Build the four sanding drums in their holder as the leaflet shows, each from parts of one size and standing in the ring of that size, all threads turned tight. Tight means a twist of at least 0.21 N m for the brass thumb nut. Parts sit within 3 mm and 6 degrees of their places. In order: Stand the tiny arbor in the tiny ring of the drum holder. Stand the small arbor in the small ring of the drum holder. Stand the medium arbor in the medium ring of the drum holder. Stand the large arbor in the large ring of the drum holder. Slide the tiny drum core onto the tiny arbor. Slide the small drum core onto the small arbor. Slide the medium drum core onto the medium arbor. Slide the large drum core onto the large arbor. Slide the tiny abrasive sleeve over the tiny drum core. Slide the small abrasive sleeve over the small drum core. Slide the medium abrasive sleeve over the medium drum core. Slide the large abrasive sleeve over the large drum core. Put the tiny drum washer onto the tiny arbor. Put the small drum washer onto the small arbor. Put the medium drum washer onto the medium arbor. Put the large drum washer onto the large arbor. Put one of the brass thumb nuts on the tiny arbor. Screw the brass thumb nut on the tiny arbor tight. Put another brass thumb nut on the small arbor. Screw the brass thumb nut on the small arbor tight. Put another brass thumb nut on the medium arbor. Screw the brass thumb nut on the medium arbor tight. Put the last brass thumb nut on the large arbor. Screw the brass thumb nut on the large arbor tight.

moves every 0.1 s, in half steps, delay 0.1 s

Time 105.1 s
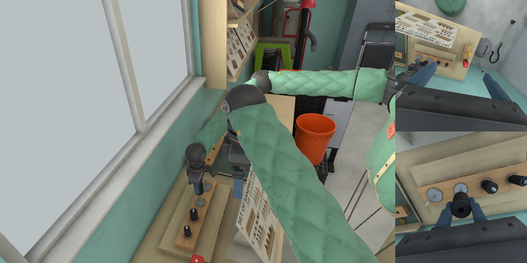C536 R486725440500600500469500405039e572637528 L519624360500600500474500403110e563600246

R504496505
hold
R502496506
hold
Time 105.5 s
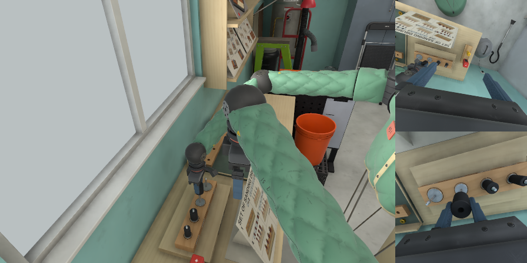C536 R486725440500600500469500405039e573637528 L519625360500600500474500403110e563600246

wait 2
R504498500
R504502500
R504506500
R504506500
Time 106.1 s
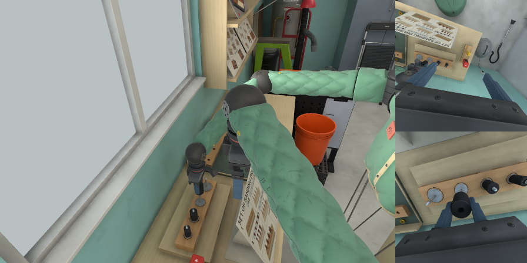C536 R486726440500600500469500405039e573637528 L519625360500600500474500403110e563600246

R503506501
R503508501
R503508501
R503508501
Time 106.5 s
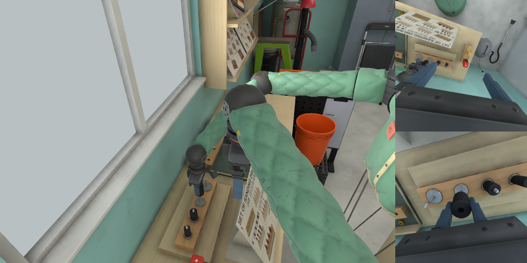C536 R487728440500600500469500405039e573638528 L519625360500600500474500403110e563600246

R503506501
R503506501498500501492
R503506501
R503508503
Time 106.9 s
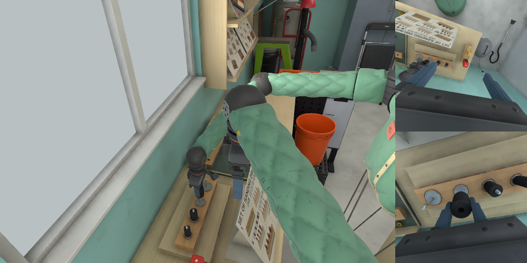C536 R487731440500600500469500405040e573640527 L519625360500600500474500403110e563600246

R503508501
R503508501
R504508500
R504508500
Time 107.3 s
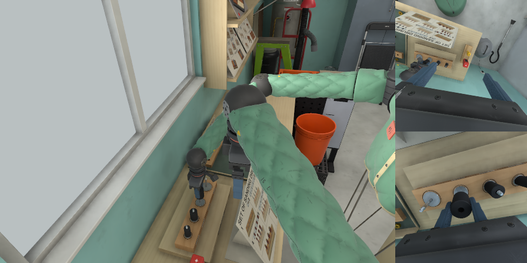C536 R486733440500600500469500405040e573641527 L519624360500600500474500403110e563600246

R503508501
R503508503
R503508503
R503506501
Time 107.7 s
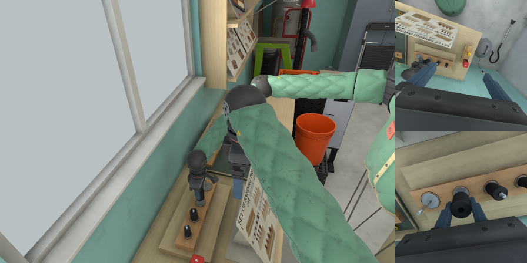C536 R487736440500600500469500405040e573643527 L519625360500600500474500403110e563600246

R503506501
R503508501
R503508501
R503508501
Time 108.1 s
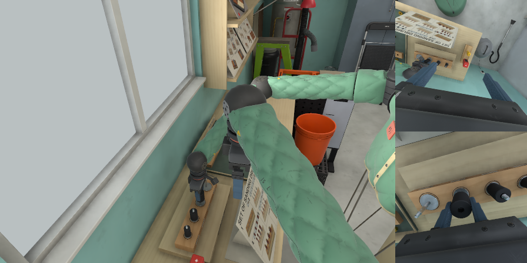C536 R487738440500600500469500405040e573644526 L519625360500600500474500403110e563600246

R503508501
R503508501
R503508501
R503508501
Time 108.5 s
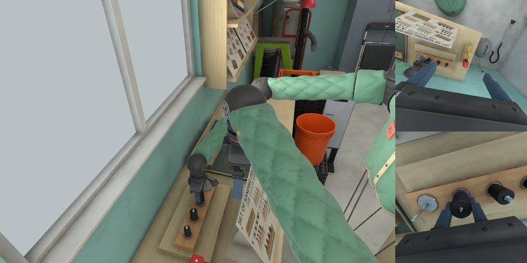C536 R487741440500600500469500405040e573645525 L519625360500600500474500403110e563600246

R503508501
R503508501
R503506501
R503502503
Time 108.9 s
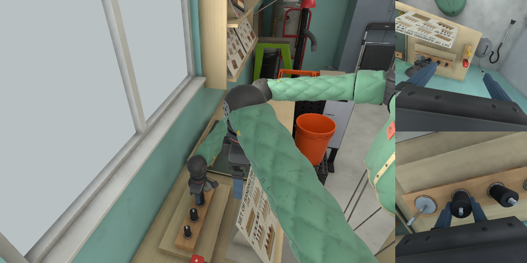C536 R486743440500600500469500405040e573647525 L519625360500600500474500403110e563600246

R503500503
hold
hold
R503496501
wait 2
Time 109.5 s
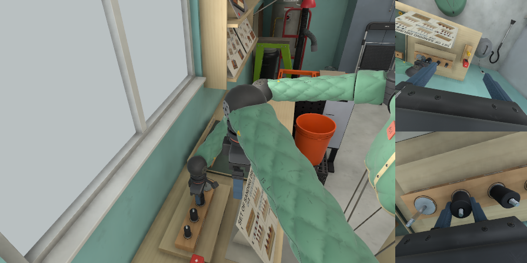C536 R486744440500600500469500405040e573647525 L519625360500600500474500403110e563600246

hold
R503496501500500500515
hold
hold
hold
